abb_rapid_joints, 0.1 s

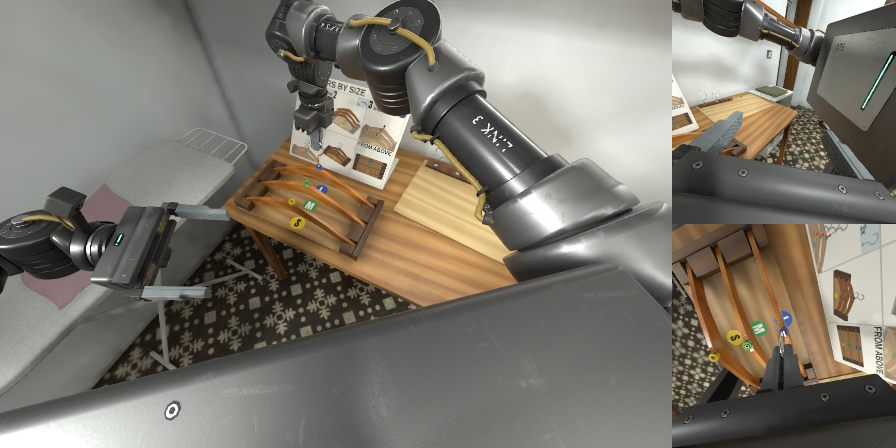R joints 101 -8 -118 35 -82 30 -90, 663 -84 216, 0 0 -100, 68 -73 0, 3. L joints 35 63 -31 142 -35 31 -107, 299 131 347, -20 -97 -12, -98 21 -6, 110. Torso joints 782. Base. Camera 118 -15 644, 52 -12 -84, -22 -97 0
T_ROB_R: MoveAbsJ [101.1,-8.1,-118.2,35.1,-81.5,30.4,-90.0], vmax, fine, tool0;
T_ROB_R: g_MoveTo 2.9;
T_ROB_L: MoveAbsJ [35.0,62.9,-31.1,142.3,-34.9,31.3,-107.3], vmax, fine, tool0;
T_ROB_L: g_MoveTo 110.0;
Set_torso [782.4];
Set_base [0.0,0.0,0.0];

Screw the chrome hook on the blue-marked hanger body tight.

T_ROB_R: MoveAbsJ [101.7,-8.0,-120.8,37.0,-79.3,32.6,-66.8], vmax, fine, tool0;
T_ROB_R: g_MoveTo 0.4;
T_ROB_L: MoveAbsJ [34.9,62.9,-31.2,142.2,-35.0,31.3,-107.5], vmax, fine, tool0;
Set_torso [783.5];
